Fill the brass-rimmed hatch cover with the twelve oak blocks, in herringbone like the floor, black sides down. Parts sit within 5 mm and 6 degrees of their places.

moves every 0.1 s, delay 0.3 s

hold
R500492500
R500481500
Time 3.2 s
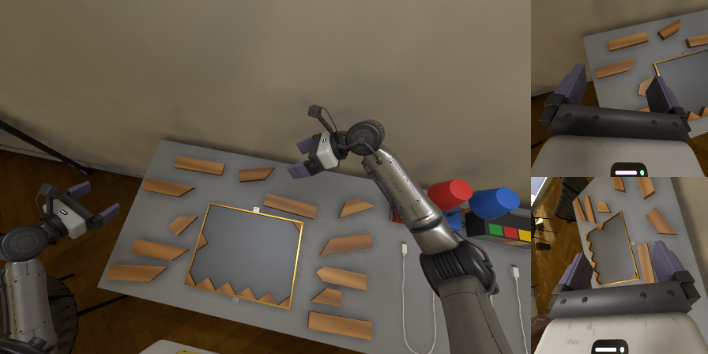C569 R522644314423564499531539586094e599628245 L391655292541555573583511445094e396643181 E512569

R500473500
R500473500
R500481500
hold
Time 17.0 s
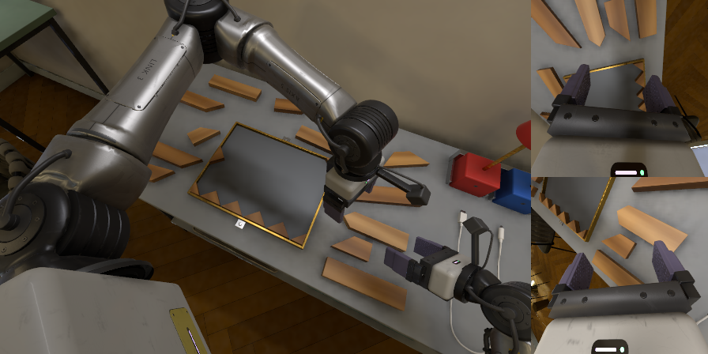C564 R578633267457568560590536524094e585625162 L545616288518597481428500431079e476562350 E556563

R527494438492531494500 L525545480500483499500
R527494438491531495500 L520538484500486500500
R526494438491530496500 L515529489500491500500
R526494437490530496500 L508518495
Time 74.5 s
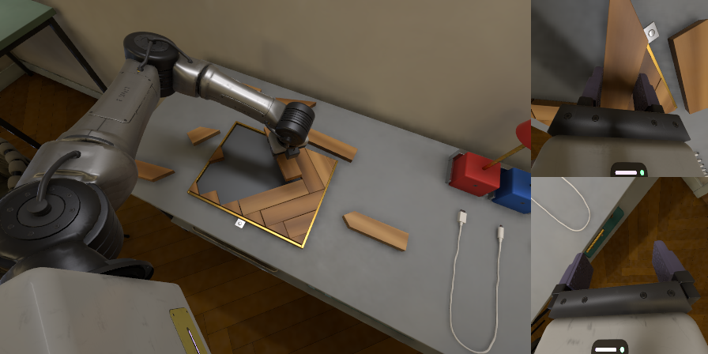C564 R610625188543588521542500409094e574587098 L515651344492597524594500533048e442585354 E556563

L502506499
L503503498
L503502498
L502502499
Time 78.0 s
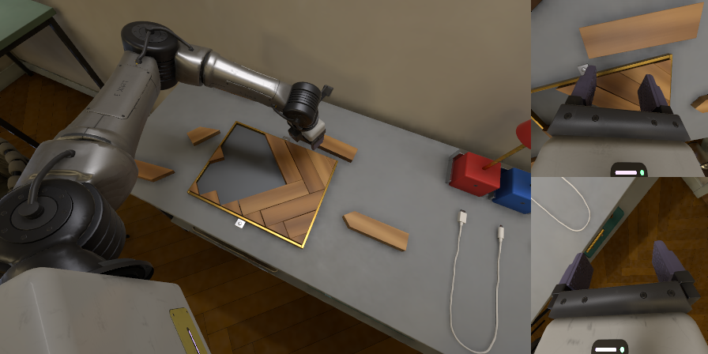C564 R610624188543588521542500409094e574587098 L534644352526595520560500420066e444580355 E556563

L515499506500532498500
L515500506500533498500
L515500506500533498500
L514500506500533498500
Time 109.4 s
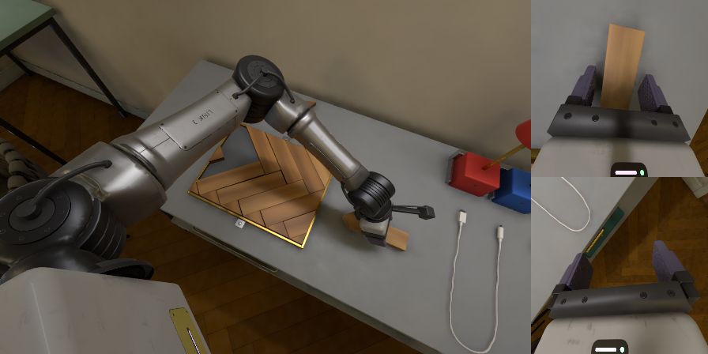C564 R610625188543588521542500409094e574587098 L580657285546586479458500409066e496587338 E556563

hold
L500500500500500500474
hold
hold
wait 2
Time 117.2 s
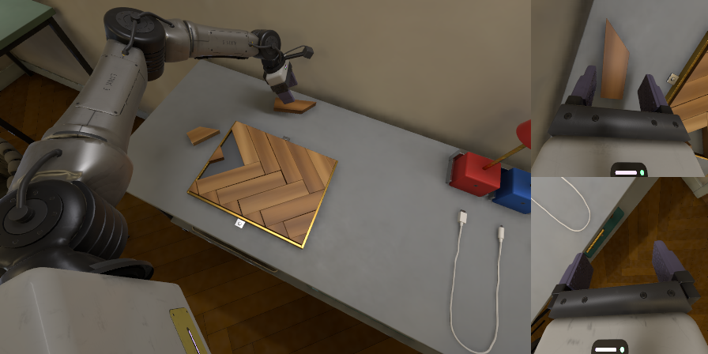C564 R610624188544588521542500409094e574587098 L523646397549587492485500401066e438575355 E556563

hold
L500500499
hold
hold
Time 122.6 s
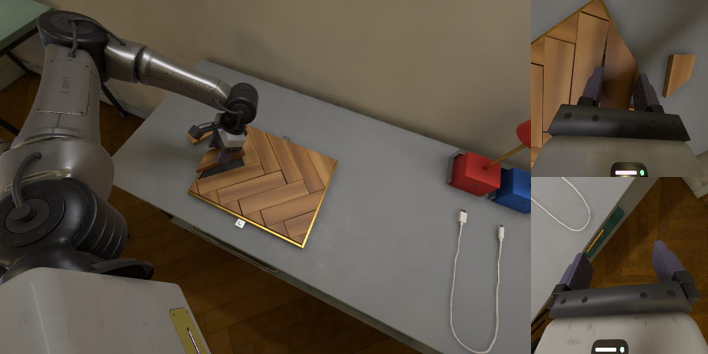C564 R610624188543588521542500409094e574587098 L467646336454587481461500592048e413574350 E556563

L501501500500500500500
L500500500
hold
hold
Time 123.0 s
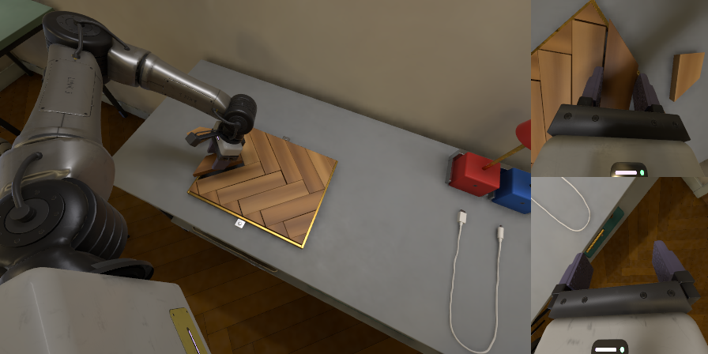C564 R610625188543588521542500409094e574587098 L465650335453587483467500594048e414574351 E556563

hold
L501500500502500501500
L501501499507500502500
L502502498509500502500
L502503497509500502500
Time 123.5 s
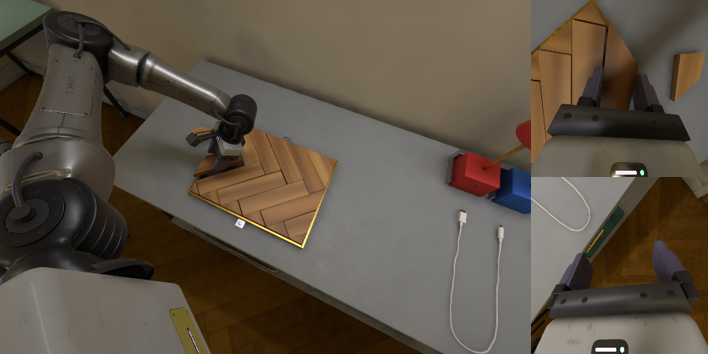C564 R610625188543588521542500409094e574587098 L465650335453587484467500594048e414574351 E556563

L501504498506500502500
L500505500
L500504500
L501502498
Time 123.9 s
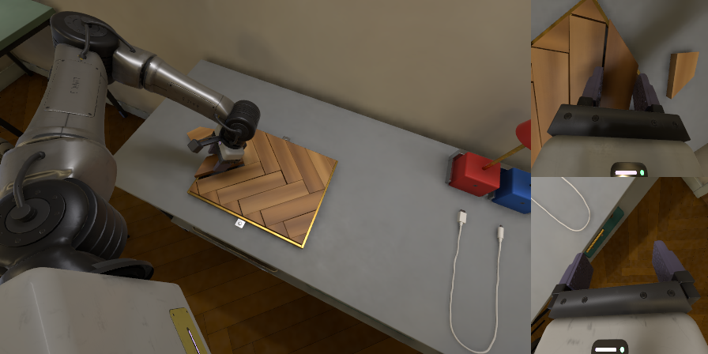C564 R610625188543588521542500409094e574587098 L466651334451587493467489594048e416575352 E556563

L502501498
L502501499499500500500
L500502500496500499500
L499503501492500497500
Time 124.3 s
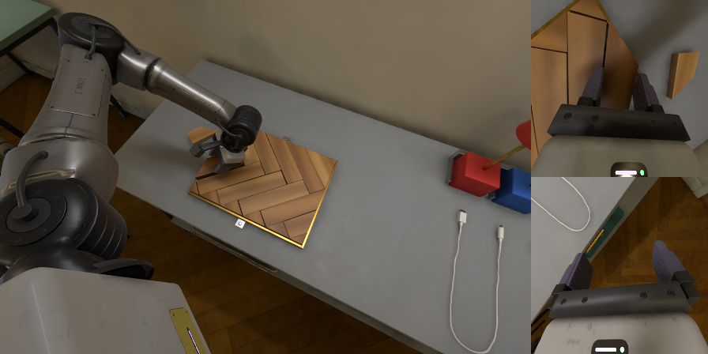C564 R610625188543588521542500409094e574587098 L466652334450586495467486593048e418576352 E556563

L499504502490500496500
L500504502493500497500
L500505501496500499500
hold
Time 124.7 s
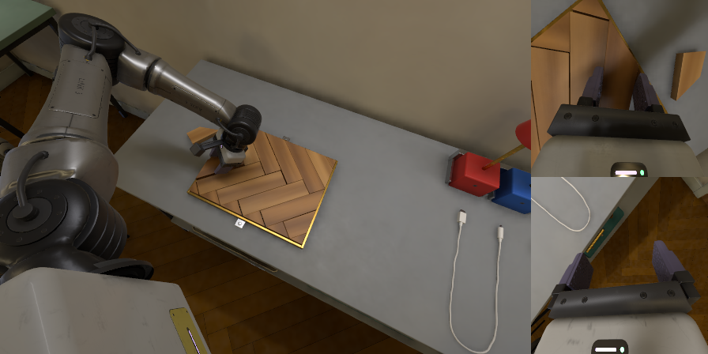C564 R610625188543588521542500409094e574587098 L466653334451587490467492594048e417576352 E556563

L500502500
hold
hold
hold
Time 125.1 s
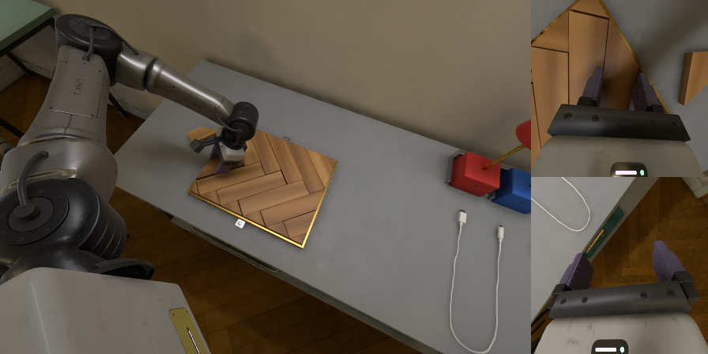C564 R610625188543588521542500409094e574587098 L466655334453587483467500594048e416576351 E556563

L500501500500500500518
hold
hold
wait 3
L500495499
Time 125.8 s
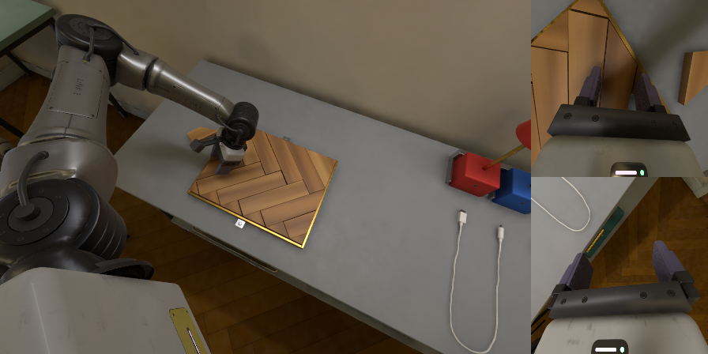C564 R610625188543588521542500409094e574587098 L466655334453587484467500594057e417576351 E556563

L499482500500499500500
L498473501500494500500
L496473504500483500500
L494480505500474500500
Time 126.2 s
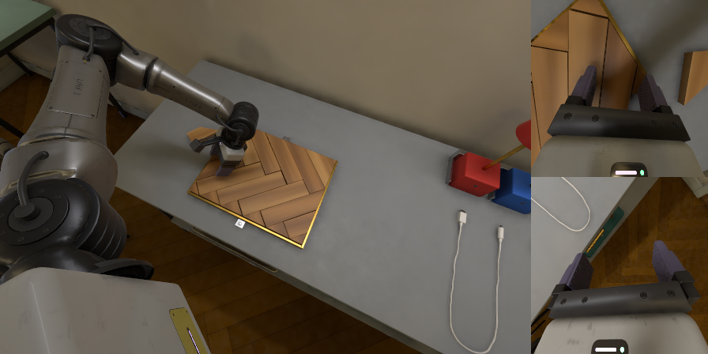C564 R610625188543588521542500409094e574587098 L466654334453587483467500594066e416576351 E556563

L493490506500469500500
L493497506500468500500
L493501507500467500500
L494501507500467500500
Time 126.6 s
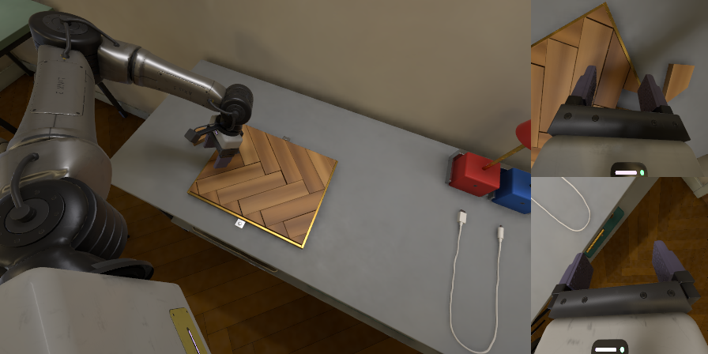C564 R610625188543588521542501409094e574587098 L465644335458587474448500585066e409573349 E556563

L494500508500467500500
L494500508500468500500
L493500508500468500500
L494500508500468500500
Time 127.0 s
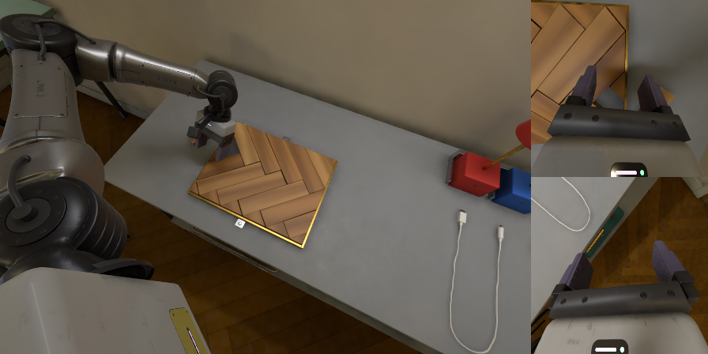C564 R610625188543588521542500409094e574587098 L462644338474587458415500552066e400572345 E556563

L494500509500468500500e478499484
L494500509501468500500e478500483
L494500509501467500500e478500481
L494500509500468500500e479499482
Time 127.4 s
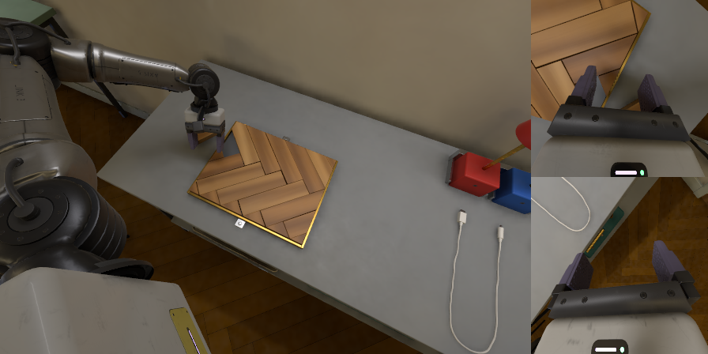C564 R610625188543588521542500409094e574587098 L460644342496587451400500508066e391570339 E556563

L494501510500468499500
L494501511500468500500
L494500511501468500500
L494499511501468500500
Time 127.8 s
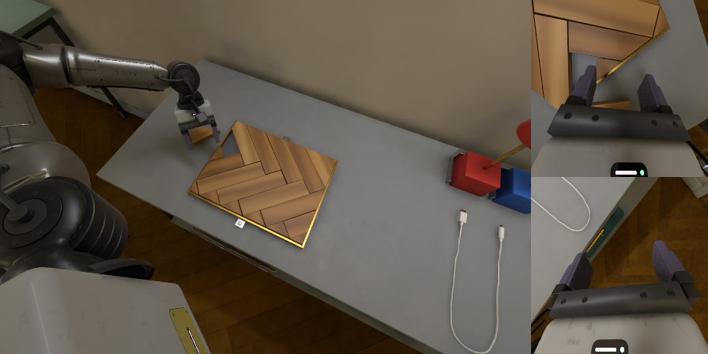C564 R610624188543588521542500409094e574587098 L457643345518587455407500462066e382570332 E556563

L493500511500467500500
L492500511500468500500e484499483
L492500512500468500500e486499483
L492500512500468500500e488496485
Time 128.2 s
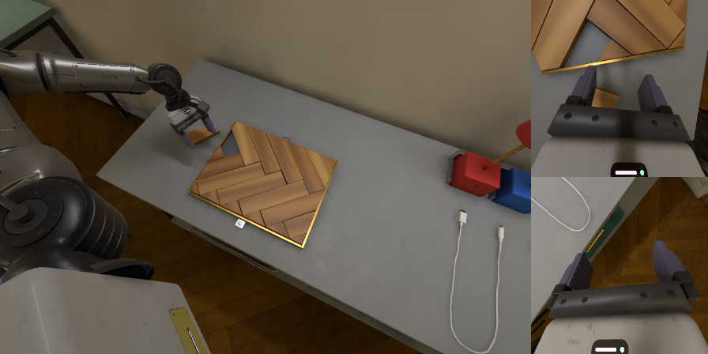C564 R610624188543588521542500409094e574587098 L455643350537588468434500425066e375569325 E556563

L492500512500467500500e489493486
L491500512500467500500
L491500512500467500500
L491500512500468500500e496493493
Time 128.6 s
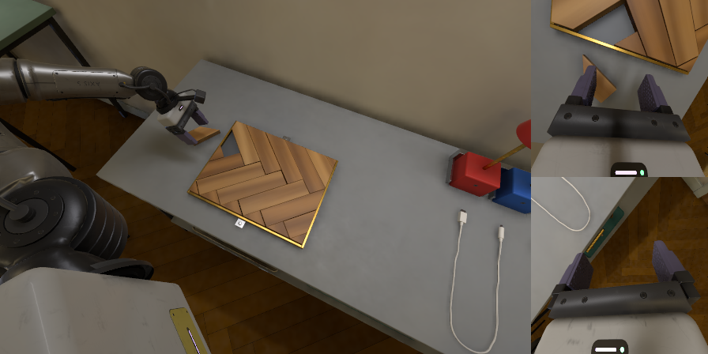C564 R610624188543588521542500409094e574587098 L451644355547587488475500403066e369567318 E556563

L491500512500468500500e495496493
L492504512500470500500
L495511510500476500500
L498517507500485500500
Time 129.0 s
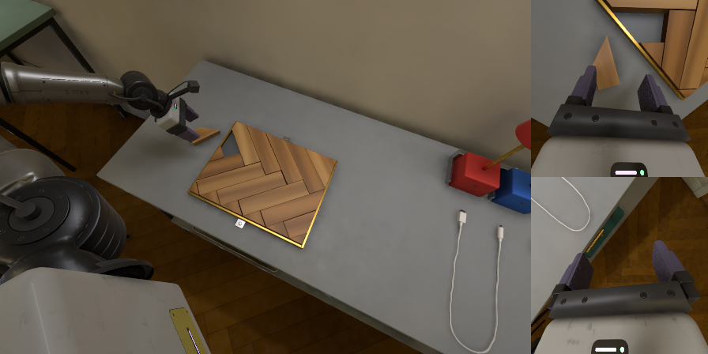C564 R610625188543588521542500409094e574587098 L448644360547587510522500402066e367564314 E556563

L500513504500492500500
L501508502
hold
L500501500
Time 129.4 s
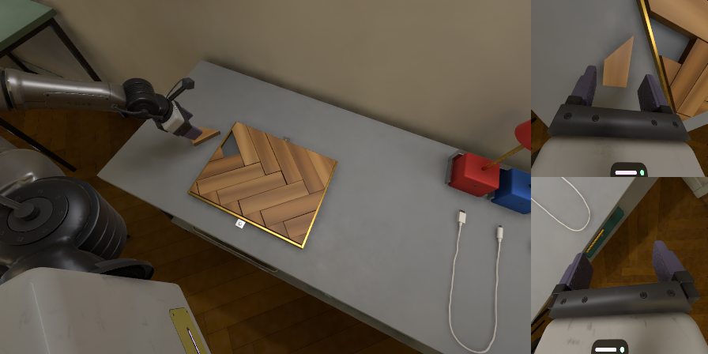C564 R610625188543588521542500409094e574587098 L445648364541587526553500415066e367566315 E556563

hold
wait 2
L502507502
L505514504
L506518504
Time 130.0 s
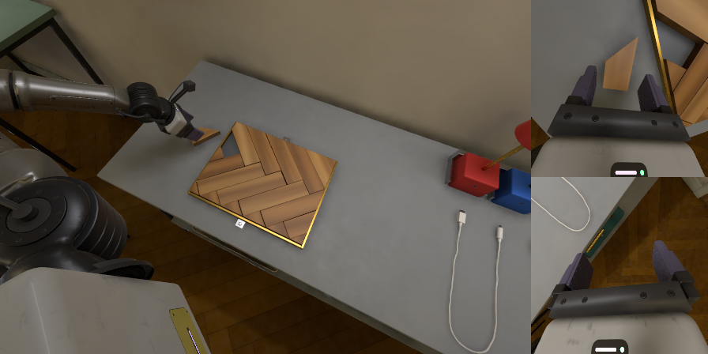C564 R610625188543588521542500409094e574587098 L445650364541587527555500417066e367567316 E556563

L506516504
L504512503
L502506502
hold
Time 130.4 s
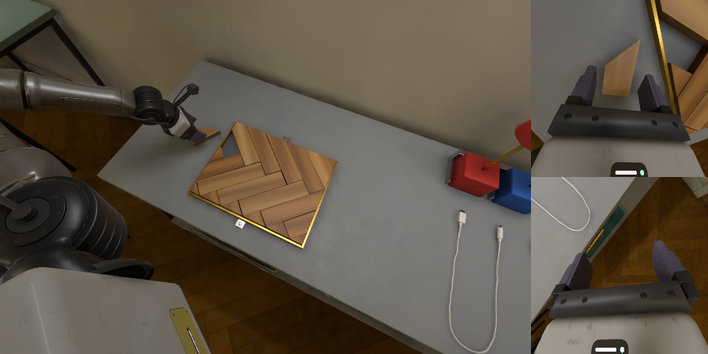C564 R610625188543588521542500409094e574587098 L447655365541587527555500417066e370568319 E556563

L500501500
hold
hold
hold
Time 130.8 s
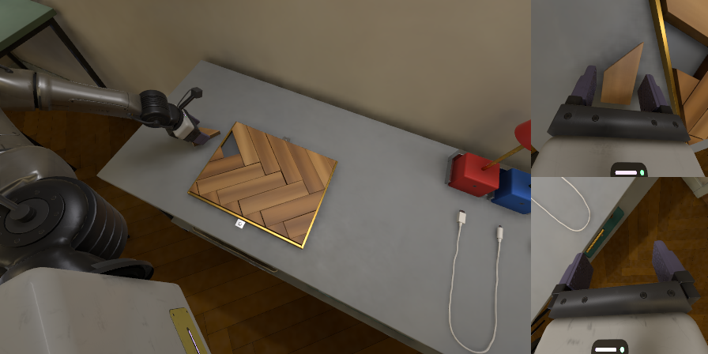C564 R610625188543588521542500409094e574587098 L448658366541587527555500417066e372569322 E556563

L500500500500500501474
hold
L500500500500500500500
hold
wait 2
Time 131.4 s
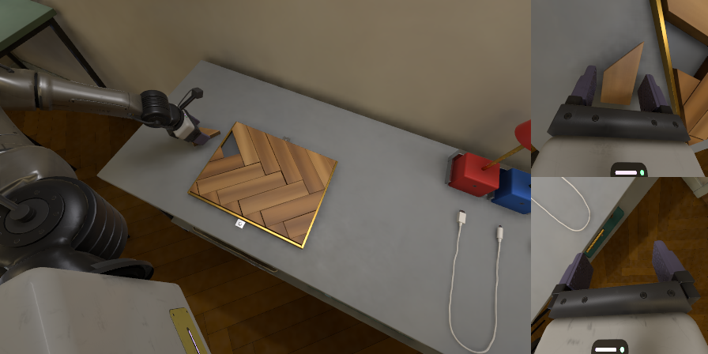C564 R610625188543588521542500409094e574587098 L448658366540588527555500417062e372569322 E556563

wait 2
L500494500500500500490
L500482500
L503471499500496500500
L507464497500489500500e489503486
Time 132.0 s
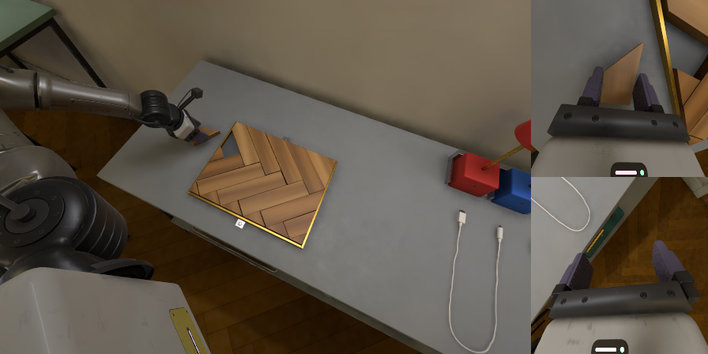C564 R610625188543588521542500409094e574587098 L448658366540588527555500417048e372569322 E556563

L513470494500481500500
L517484492500475500500
L520496492501471500500
L521500492501469500500
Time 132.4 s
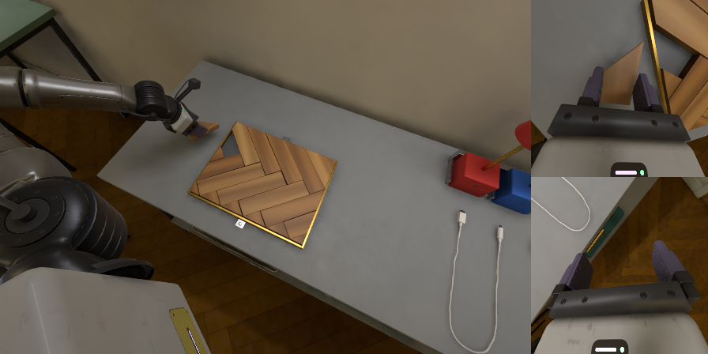C564 R610625188543588521542501409094e574587098 L449648366538588529561500421048e369568318 E556563

L520500492500469499500
L519500491500469499500
L518500490500469500500
L519500490500469500500
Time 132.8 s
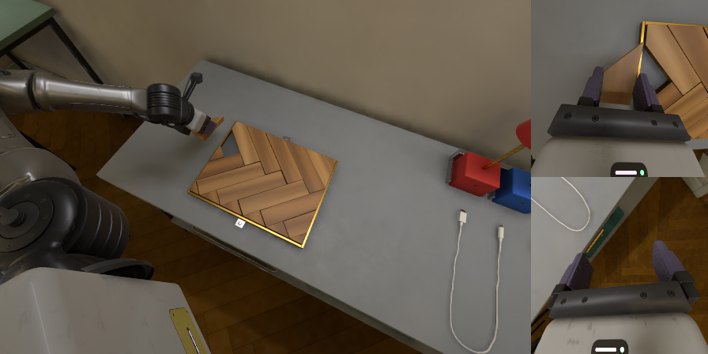C564 R610624188543588521542500409094e574587098 L457644362524588542586501450048e373573323 E556563

L519501490499469500500
L519501489500469500500
L516505490500473500500
L512512492500480500500
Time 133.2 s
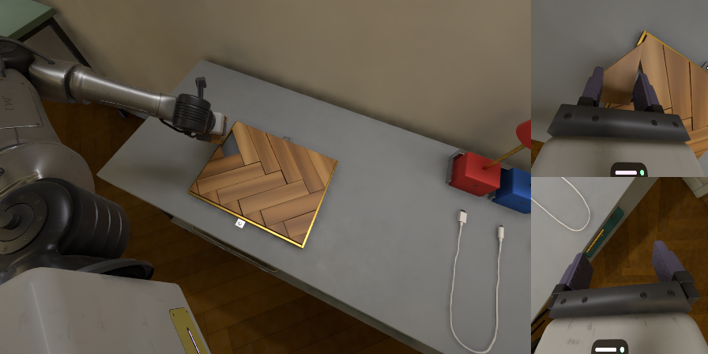C564 R610624188543588521542500409094e574587098 L464644359504587548600500491048e387573336 E556563

L507516495499488500500
L503512498
L500507500
hold
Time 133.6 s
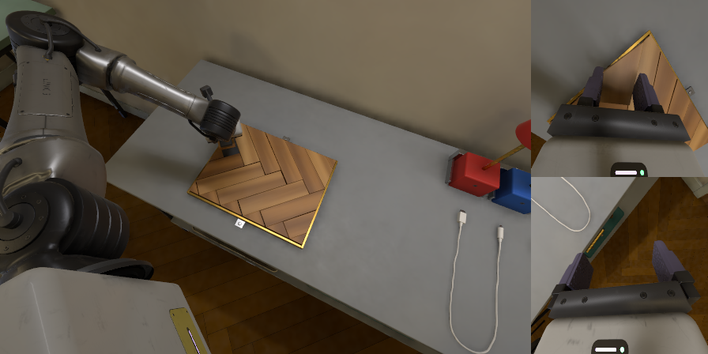C564 R610624188544588521542500409094e574587098 L471646355486587546596500529048e404572347 E556563

hold
L500500500
L500500500500499500500
hold
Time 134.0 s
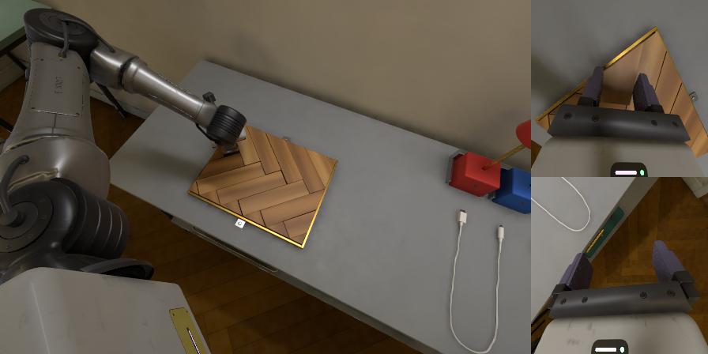C564 R610624188543588521542500409094e574587098 L472650354484588545595501533048e408572349 E556563

hold
hold
L501500500499500504500
L502501501497500508500
L503503501497500510500
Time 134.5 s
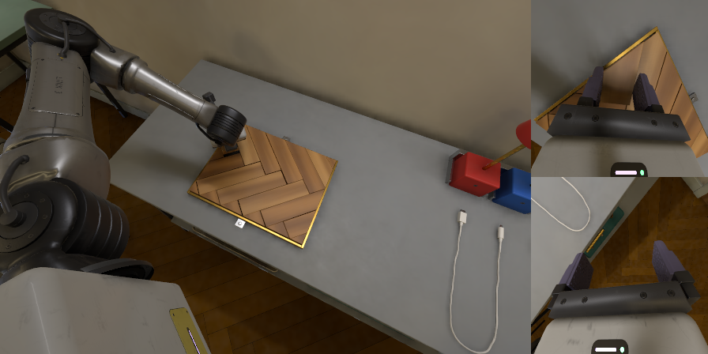C564 R610624188543588521542500409094e574587098 L472650354483588545594501534048e408572349 E556563

L502504501497500508500
L501505500
L499505500499500502500
L500504500
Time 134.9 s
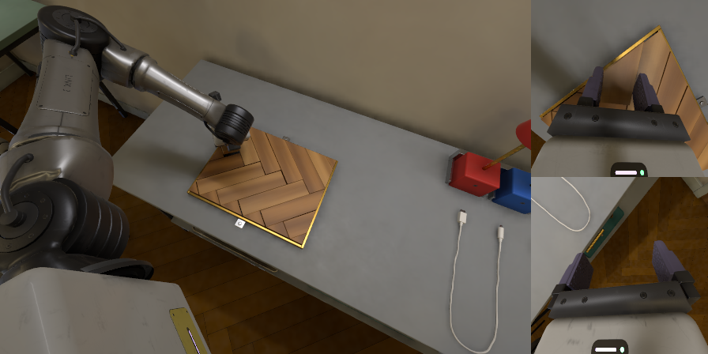C564 R610624188544588521542500409094e574587098 L472650354474587542594512533048e413572350 E556563

L502502499
L502500499501500498500
L501500499501500497500
L499502499502500494500
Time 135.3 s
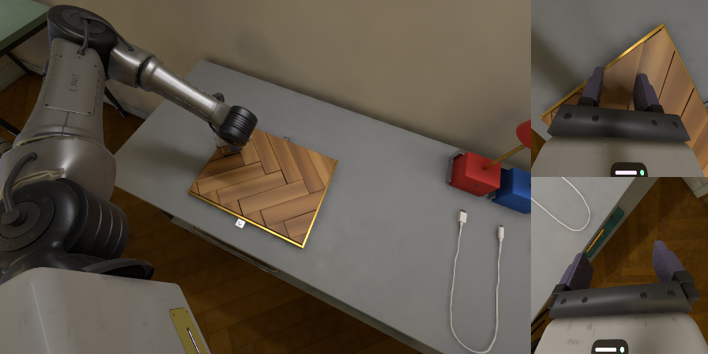C564 R610624188543588521542500409094e574587098 L473652355472587541593515533048e416572351 E556563

L498504499503500491500
L498505500503500491500
L498505500502500494500
L500505500
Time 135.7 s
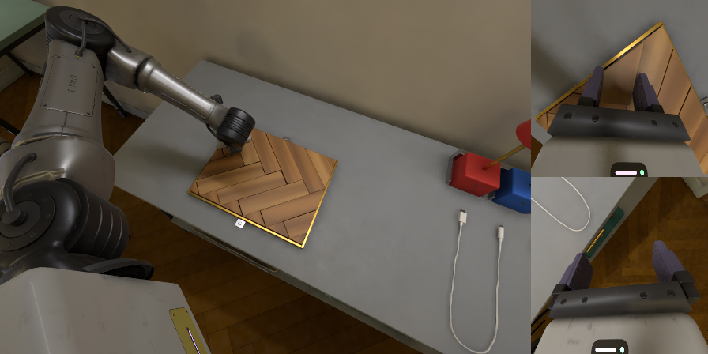C564 R610624188543588521542500409094e574587098 L473653354477587543594508533048e415573351 E556563

L500503500
hold
hold
hold
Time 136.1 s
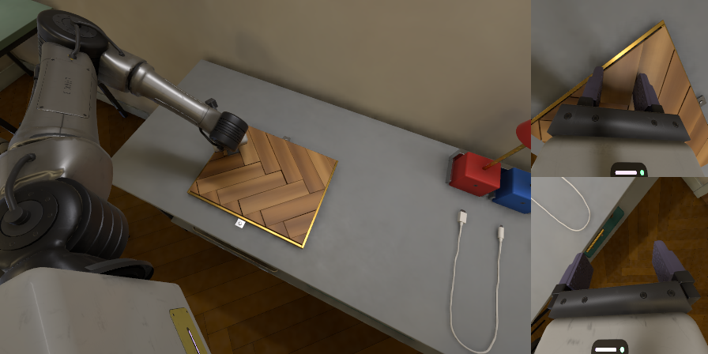C564 R610624188543588521542500409094e574587098 L472655354484588545594500534048e411573350 E556563

L500501500
hold
hold
L500500500
hold
hold
hold
L500500500500500500532
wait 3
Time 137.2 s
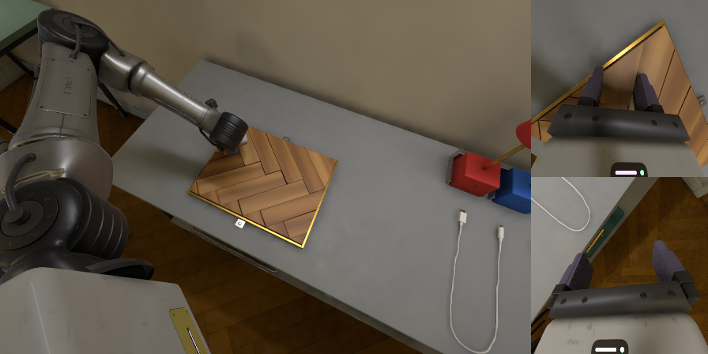C564 R610624188543588521542500409094e574587098 L472655354483588545594501534048e411574350 E556563

hold
hold
hold
hold
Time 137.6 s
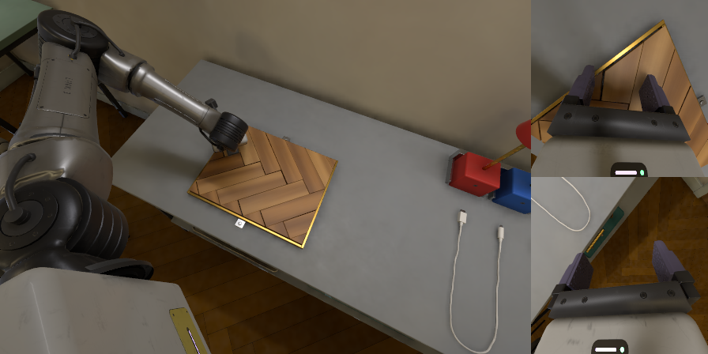C564 R610624188543588521542500409094e574587098 L472655354484588545594500534075e411574350 E556563

L500498500
L500489500
L499477501
L494465505
L488457510
